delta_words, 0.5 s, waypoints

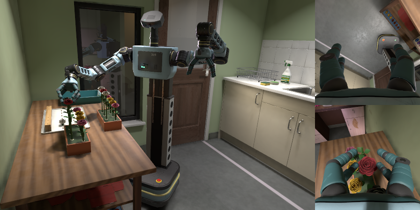R -463 312 1094, 15 56 -82, -98 0 -18, 42, tips 19 -30 131, 19 29 131, -19 30 131, -19 -30 131. L 236 160 1135, 0 100 0, -91 0 42, 112, tips 19 66 131, 19 -66 131, -19 -66 131, -19 66 131. Base. Camera 578, 1 29 96, 100 -3 0

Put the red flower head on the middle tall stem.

R down 4 near 1 open 11t500495500i500506500m500498498r500502499 L right 0 B500500500
